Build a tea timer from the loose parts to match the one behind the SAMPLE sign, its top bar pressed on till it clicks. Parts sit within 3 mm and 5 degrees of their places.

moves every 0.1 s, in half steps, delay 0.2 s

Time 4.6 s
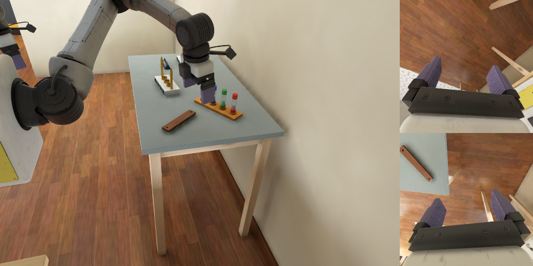C536 R503589423509599512553506415094e437530469 L334599481514599503566492425094e256570445

hold
B500498497
B500491488
B500482475
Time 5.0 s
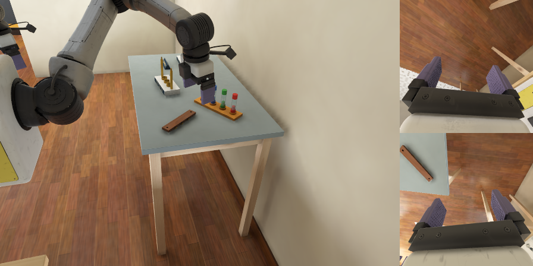C536 R503590423509599512553506415094e437530468 L335599481514599503566492425094e256570445

B500473462
B501465451
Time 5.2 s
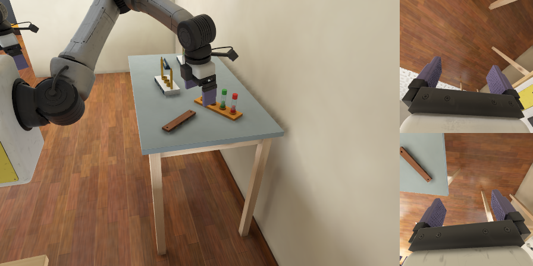C536 R507590419509599512550506413094e443530467 L340599482514599502564492423094e261570449

B503457441
B505451433
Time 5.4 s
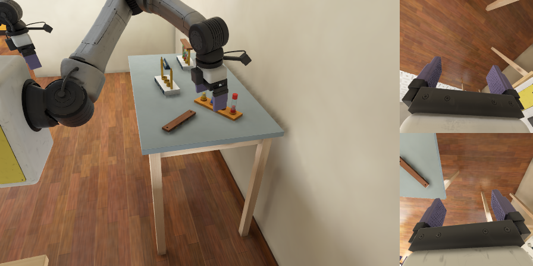C536 R518590411510599511544506410094e456530463 L356599485515599501558492419094e274570458

B508447427
B512444423
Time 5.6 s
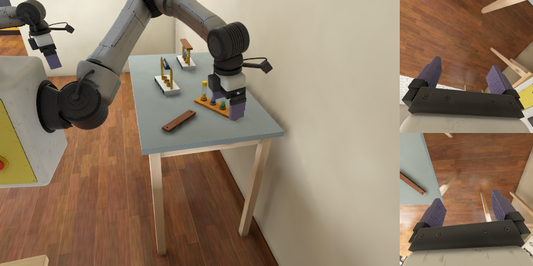C536 R530590399511599510535506406094e474530457 L376599489515599500550492414094e292570470

B515443421
B517444421
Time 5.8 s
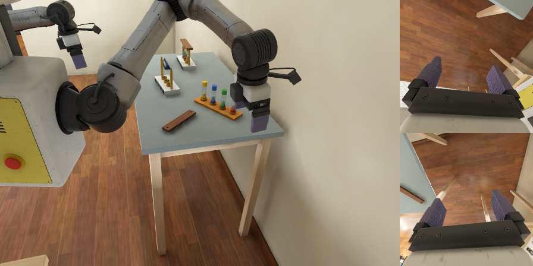C536 R544589386512599509524506403094e494530449 L401599492515599498540492409094e315570483

B520448424
B522452428
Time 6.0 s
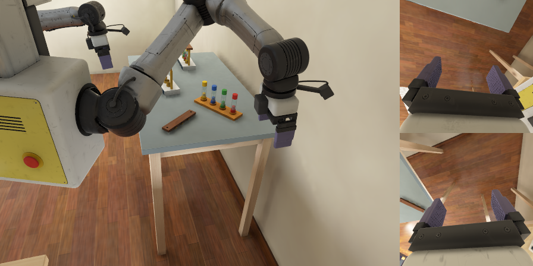C536 R555589371513599508513506401094e514530440 L426599494514599496529492405094e339570494

B522458434
B521464442
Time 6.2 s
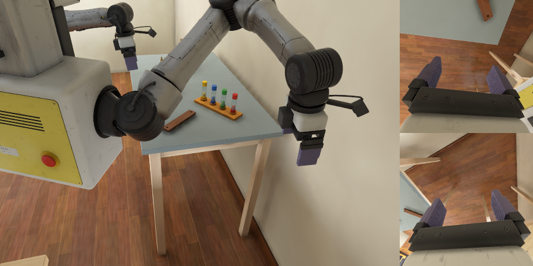C536 R564589358514599506502506400094e530530431 L449599494514599495519492402094e362570504

B519472453
B515480464
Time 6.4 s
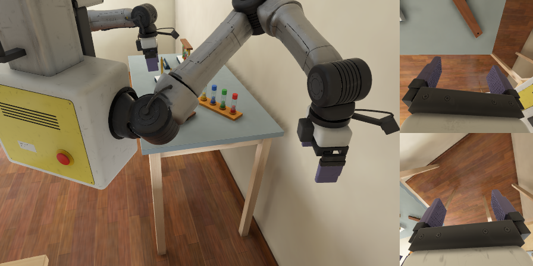C536 R570589348514599505493506400094e542530423 L467599493513599494510492401094e382570510

B510487476
B505494489
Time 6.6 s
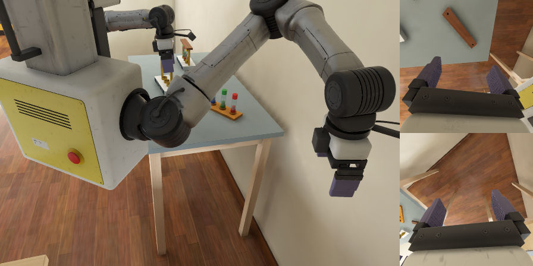C536 R573589341515599504487506401094e549530418 L478599492513599493504492400094e394570514

hold
hold
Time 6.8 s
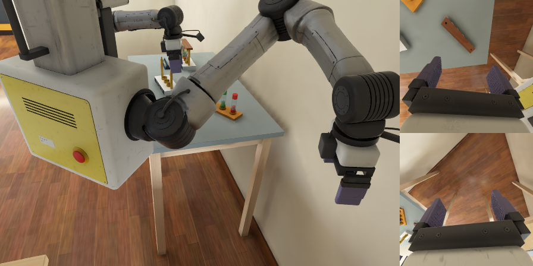C536 R574589339515599504485506401094e551530417 L482599492513599493502492400094e397570515

hold
hold
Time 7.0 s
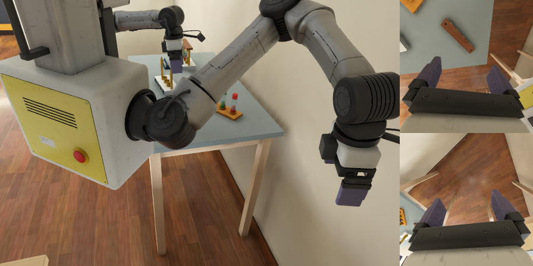C536 R573590339514599504485506401094e552530416 L481599492513599493502492400094e398570515

hold
hold
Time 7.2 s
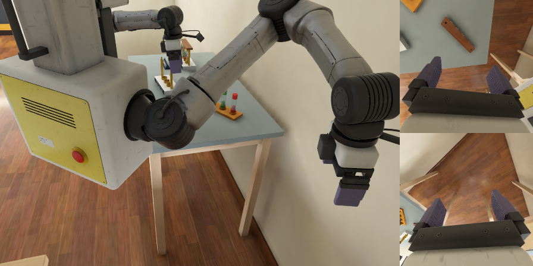C536 R573589339514599503485506401094e552530416 L481599492513599493502492400094e398570515

hold
L516506504500496492460
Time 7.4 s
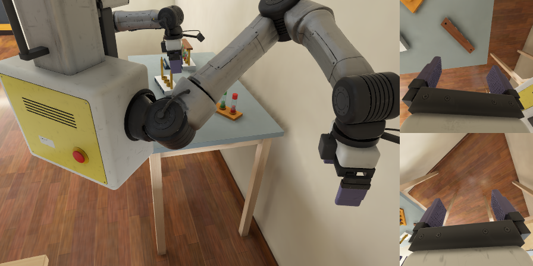C536 R573589339514599503485506401094e552530417 L482599492513599493502492400094e398570515

L536514511502492484460
L558524519504486478460
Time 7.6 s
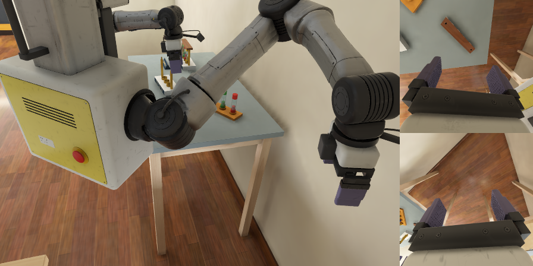C536 R573589339514599503485506401094e552530417 L483600492515599493503492400094e398570516

L571528524507482472500
L577530526507482466500
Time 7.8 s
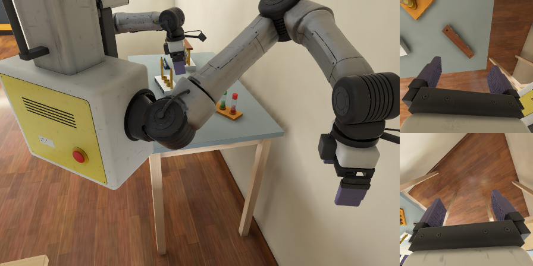C536 R573589339514599503485506401094e552530417 L488602494522597495507493400094e400572516

L577532526509482466460
L577532528511480466466
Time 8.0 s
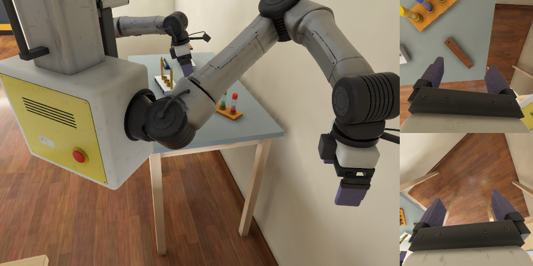C536 R573589339514599503485506401094e552530417 L497605496534594499513494401076e403576516

L579530526511480466500
L579528528511482466500
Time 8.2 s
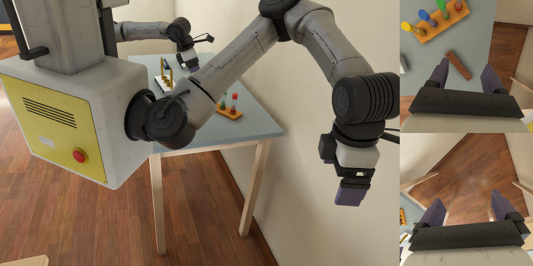C536 R573589339514599503485506401094e552530417 L505608499544589505519496402058e406579515

L579530528513482468500
L577530528515482468500
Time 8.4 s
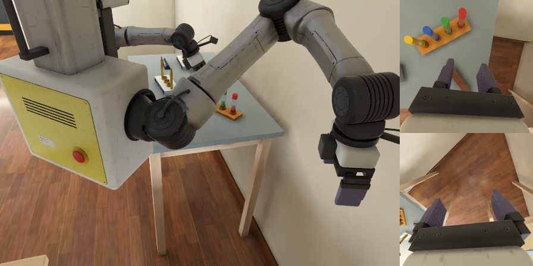C536 R573589339514599503485506401094e552530417 L513611502554583511525496403042e409583514

L577528528515482466500
L575528528517482468500
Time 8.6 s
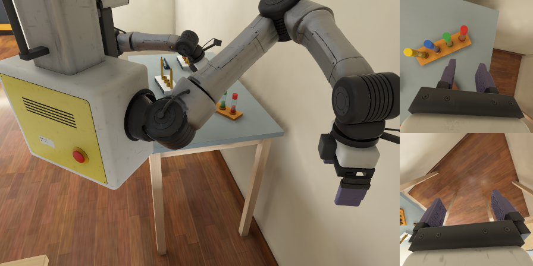C536 R573589339514599503485506401094e552530417 L521614505562576519531498405042e413587513

L571528528517482470500
L560522521515486474500
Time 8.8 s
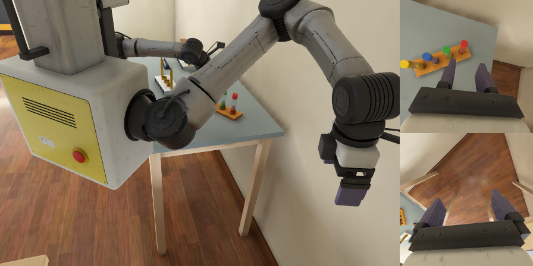C536 R573589339514599503485506401094e552530417 L529617508569568527537499407042e418591511

L544516515510490482500
L524508509506494490500
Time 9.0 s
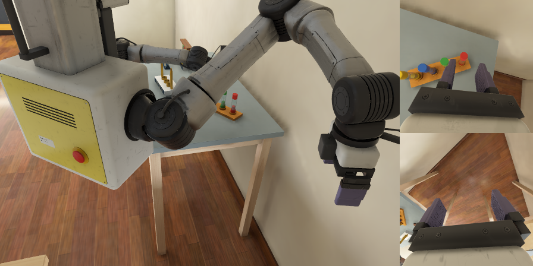C536 R573589339515599503485506401094e552530417 L535620510572561532541499409042e420594510

hold
hold
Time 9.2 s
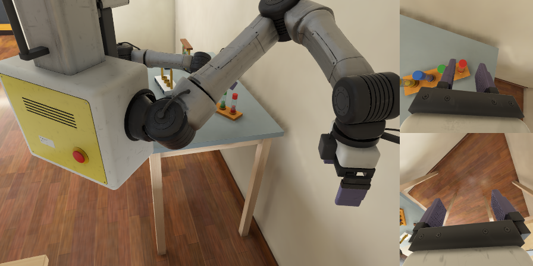C536 R573589339514599503485506401094e552530417 L539621511575556537544500410042e424598508

hold
hold
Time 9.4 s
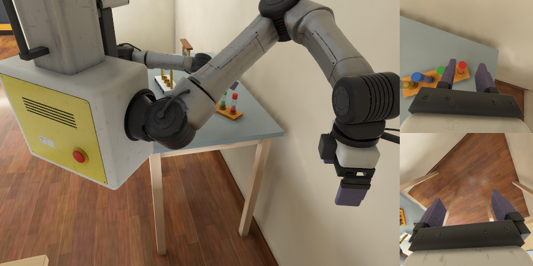C536 R573589339514599503485506401094e552530417 L539621511575555537544500410042e424598507

L516500512
L530504523
L534520523
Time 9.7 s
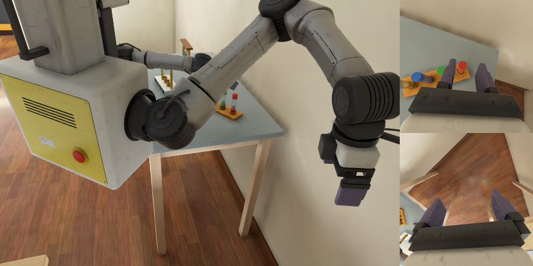C536 R573589339514599503485506401094e552530417 L540621512575555537544500410042e425598507

L528542517e522516484
L516556510e518526486
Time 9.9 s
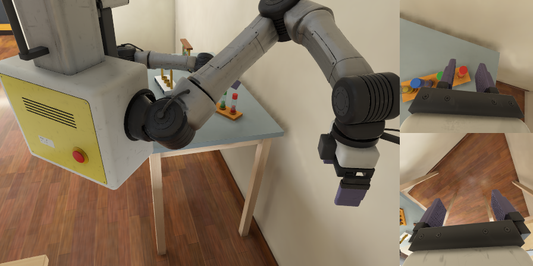C536 R573589339515599503485506401094e552530416 L544623514575555537544500410042e428598505

L510556506e510530488
L508550504e504526490
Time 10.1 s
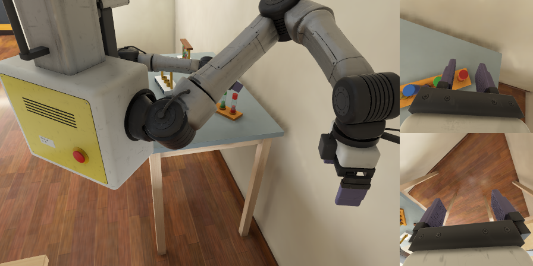C536 R573589339514599503485506401094e552530417 L546628516575555537544500410042e430601504

L508538504
L504520502
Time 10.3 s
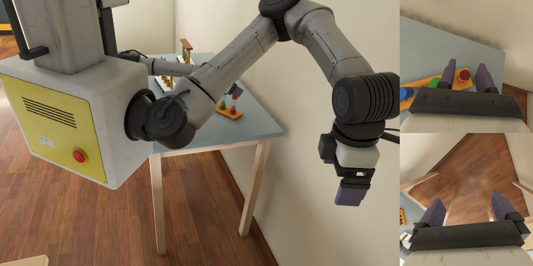C536 R573589339514599503485506401094e552530417 L547634516575555537544500410042e431604503

hold
L500500500
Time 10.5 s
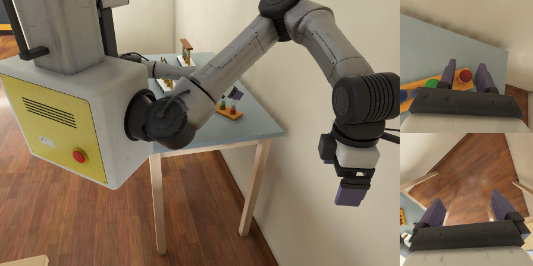C536 R573589339514599503485506401094e552530417 L548637516575555537544500410042e432605502

L500500500500500500475
L500500500
hold
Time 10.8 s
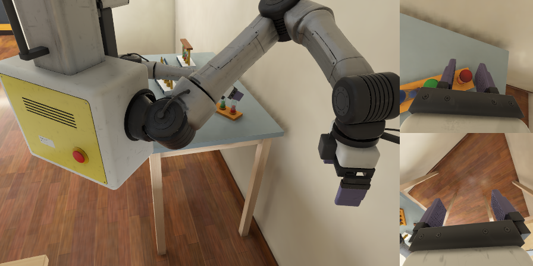C536 R573589339514599503485506401094e552530417 L548637516575555537544500410042e432605502

hold
hold
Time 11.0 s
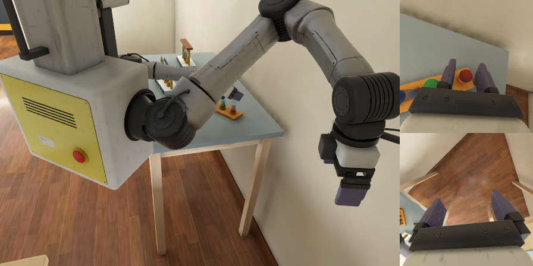C536 R573589339514599503485506401094e552530416 L548637516575555537544500410039e431605502

hold
hold
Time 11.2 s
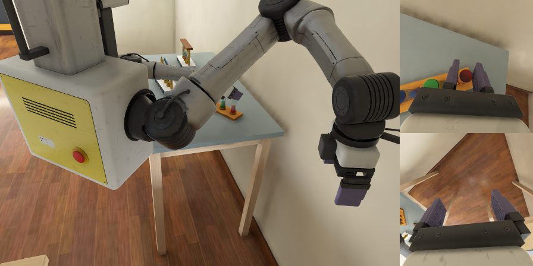C536 R573589339514599503485506401094e552530416 L548637516575555537544500410023e431605502

hold
L500496500
L500476498500500500490
L496456492
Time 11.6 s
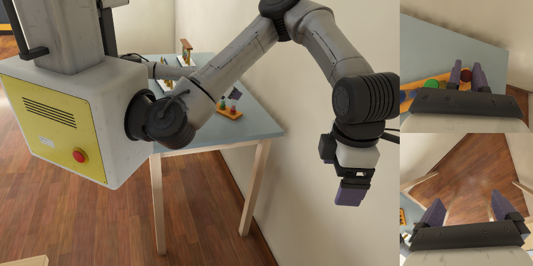C536 R573589339514599503485506401094e552530416 L548637516575555537544500410023e431605502

L479450464
L455458443
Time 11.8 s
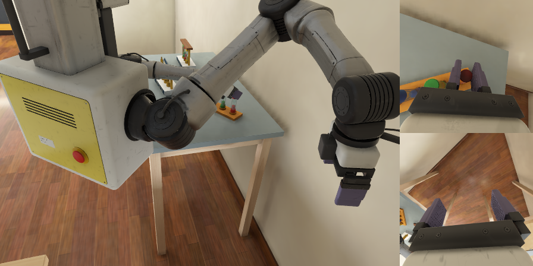C536 R573589339514599503485506401094e552530416 L548635516575555537544500410023e431604502

L431470470500502500500
L416482520e419488540
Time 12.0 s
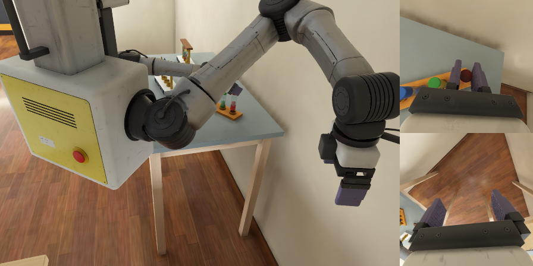C536 R573589339515599504485506401094e552530417 L545628511575555537544500410023e427602505

L411490560e409488540
L414496576e409488534
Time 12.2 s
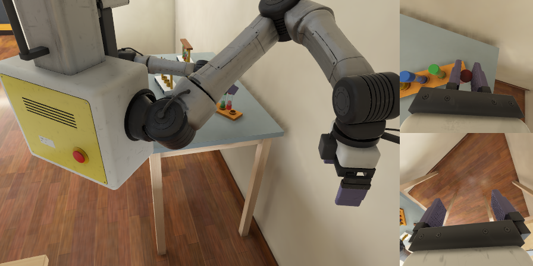C536 R573589338514599503485506401094e552530416 L537626509575555537544500410023e419601510

L418498580e409490528
L420496578500502500500e413488522
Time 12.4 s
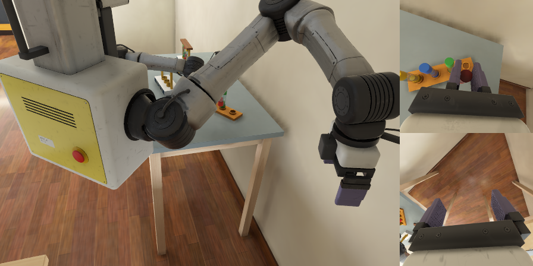C536 R573590339514599504485506401094e552530416 L527625517575555537544500410023e410600513

L420496578e416490516
L418496580e418488512
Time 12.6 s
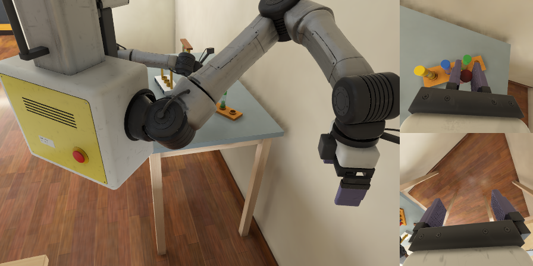C536 R573589339514599504485506401094e552530416 L519624525575555536543500410023e401598516

L418498578e420484508
L418498578e428480506
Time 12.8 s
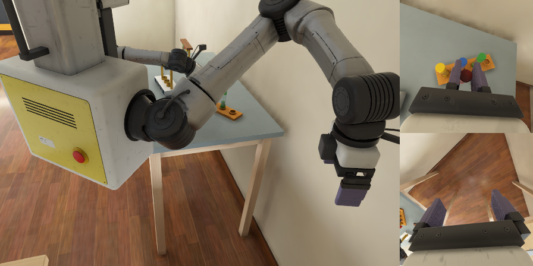C536 R573589339514599504485506401094e552530416 L513624532575555536543500410023e396598517

L420496578e430480502
L420496578500502500500e438480501
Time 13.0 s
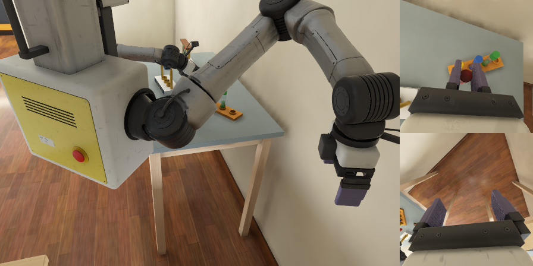C536 R573589339514599504485506401094e552530416 L502624542575555536543500410023e384595518

L420496578e438480497
L418496578
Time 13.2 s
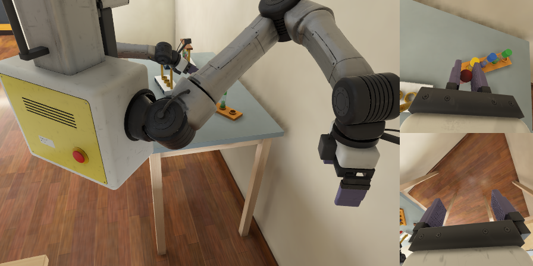C536 R573589339514599503485506401094e552531417 L494623550576555536543500410023e377593519

L418496578
L418496578
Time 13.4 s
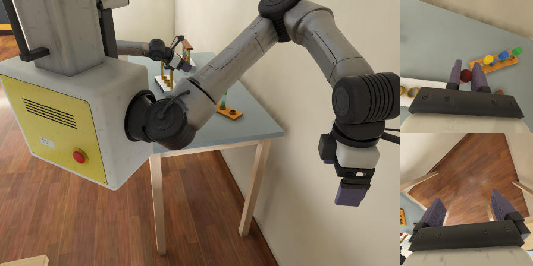C536 R573589339514599503485506401094e552531417 L488623557576555535542500409023e374592518

L420496578
L424500572
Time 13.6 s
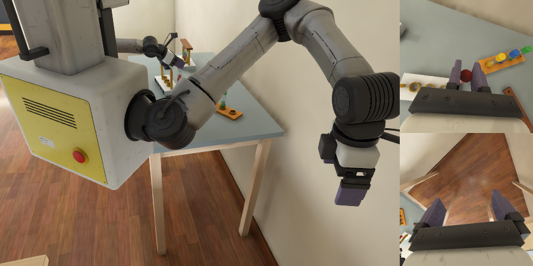C536 R573589339514599503485506401094e552530416 L477622567576555535542500409023e367591518

L443510555
L463518535
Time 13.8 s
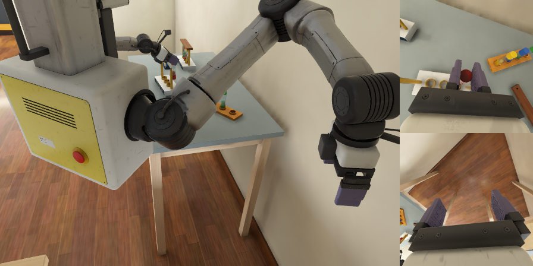C536 R573589339514599504485506401094e552530416 L469622576576555535542500409023e363593517

L486516516
hold
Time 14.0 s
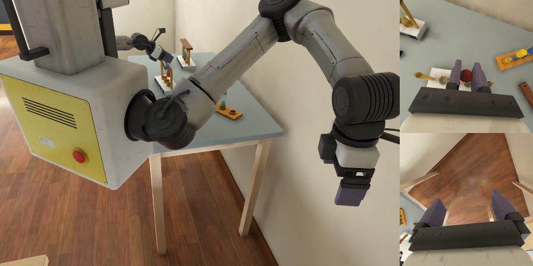C536 R573589339514599504485506401094e552530417 L463623581576555535542500409023e362595517

L500500500500502500500
L500500500
